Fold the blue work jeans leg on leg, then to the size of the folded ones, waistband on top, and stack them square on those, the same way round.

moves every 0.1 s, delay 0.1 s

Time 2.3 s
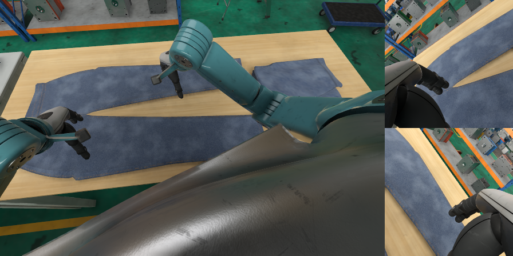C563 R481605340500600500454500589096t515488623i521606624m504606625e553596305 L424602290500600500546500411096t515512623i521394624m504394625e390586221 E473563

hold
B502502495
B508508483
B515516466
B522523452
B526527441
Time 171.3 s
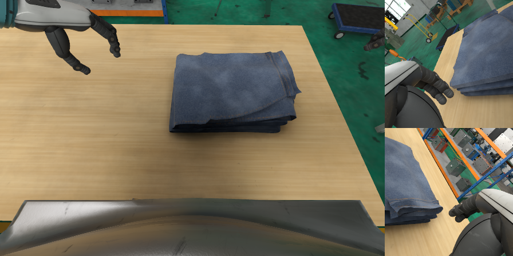C563 R605565318491599511441486580096t515488623i521605624m504607625e634532225 L442564318509599509428512432057t515489624i521417625m504417625e365529249 E500563

L460498491500488500500
L466498493500490499500
L471499494500492500500
L478500495500493500500
L484500496500495500500
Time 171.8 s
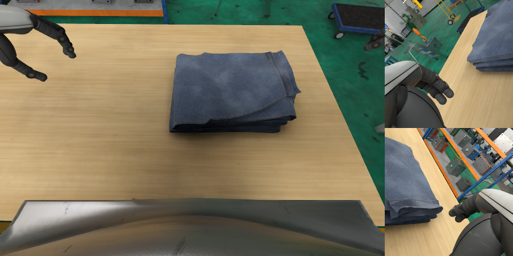C563 R605565318491599511441486580096t515488623i521605624m504607625e634532225 L423563314508599511442514419057t515489624i521417625m504417625e362534232 E500563

L491500498
hold
hold
hold
hold
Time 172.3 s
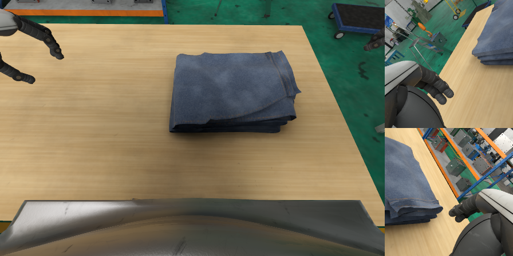C563 R605565318491599511441486580096t515488623i521605624m504607625e634532225 L420563313508599512445514418057t515489624i521417625m504417625e362535230 E500563

hold
hold
hold
hold
hold
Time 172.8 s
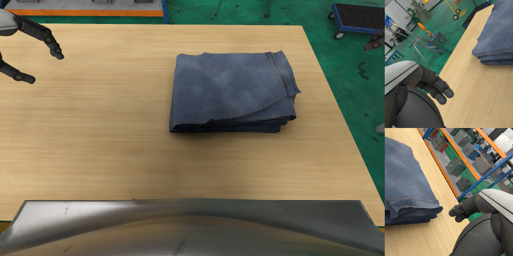C563 R605565318491599511441486580096t515488623i521605624m504607625e634532225 L420563313508599512445514418057t515489624i521417625m504417625e362535230 E500563

hold
hold
hold
hold
hold
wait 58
done
